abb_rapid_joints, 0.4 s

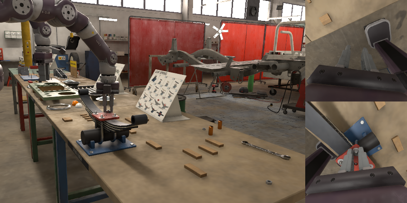R joints -22 62 16 54 0 47 139, 548 12 148, 0 1 -100, 89 -45 0, 17. L joints 21 1 43 107 -1 29 126, 338 296 265, -1 0 -100, -55 -84 0, 32. Torso joints 858. Base. Camera 120 -1068 425, 51 84 -20, 86 -52 2
T_ROB_R: MoveAbsJ [-22.2,62.4,16.4,54.3,0.4,46.7,138.9], vmax, fine, tool0;
T_ROB_R: g_MoveTo 17.4;
T_ROB_L: MoveAbsJ [21.0,0.7,43.3,107.5,-0.5,28.8,126.4], vmax, fine, tool0;
T_ROB_L: g_MoveTo 31.8;
Set_torso [858.5];
Set_base [0.0,0.0,0.0];

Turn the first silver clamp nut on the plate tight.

T_ROB_R: MoveAbsJ [-22.5,62.3,16.4,54.4,0.2,46.7,141.1], vmax, fine, tool0;
T_ROB_R: g_MoveTo 0.1;
T_ROB_L: MoveAbsJ [21.0,0.7,43.3,107.5,-0.5,28.8,126.3], vmax, fine, tool0;
Set_base [-0.2,0.0,0.0];
